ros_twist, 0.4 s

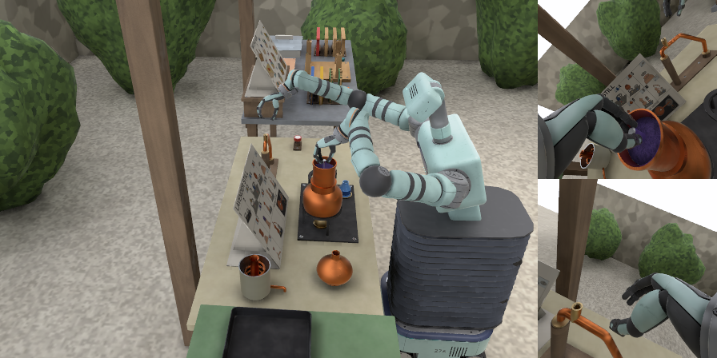R 766 -280 1000, 17 41 -89, 98 -8 15, 35, tips 13 15 104, 18 64 105, 4 63 105. L 528 55 1006, 2 -5 -100, -100 1 -2, 11, tips 13 -24 105, 18 -48 106, 3 -48 105. Base. Camera 572 1501 1922, 9 -82 -57, -100 -9 -2

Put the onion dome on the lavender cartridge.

right_twist: {linear: {x: 0.000, y: 0.000, z: 0.000}, angular: {x: 0.00, y: 0.00, z: 0.00}}
right_gripper: {position: 0.036}
right_thumb: {thumb_x: 0.000, thumb_y: 0.000, thumb_z: 0.000}
right_index: {index_x: 0.000, index_y: 0.000, index_z: 0.000}
right_middle: {middle_x: 0.000, middle_y: 0.000, middle_z: 0.000}
left_twist: {linear: {x: -0.009, y: 0.050, z: 0.066}, angular: {x: 0.01, y: 0.01, z: 0.05}}
left_gripper: {position: 0.025}
left_thumb: {thumb_x: 0.000, thumb_y: 0.008, thumb_z: -0.002}
left_index: {index_x: -0.003, index_y: -0.023, index_z: -0.003}
left_middle: {middle_x: 0.000, middle_y: -0.021, middle_z: 0.000}
cmd_vel: {linear: {x: 0.000, y: 0.000}, angular: {z: 0.000}}
